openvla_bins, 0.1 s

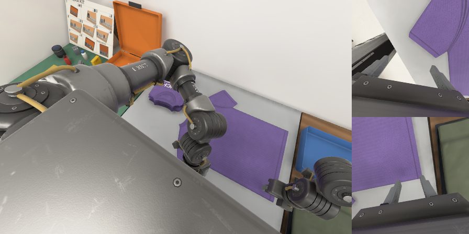R 364 283 581, 9 38 92, 87 42 -26, 50. L 56 239 592, 0 74 67, 90 -29 32, 110. Base. Camera 711, 0 -52 -86

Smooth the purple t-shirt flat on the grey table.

128 128 128 128 128 128 115 127 124 131 137 135 138 255 128 128 128
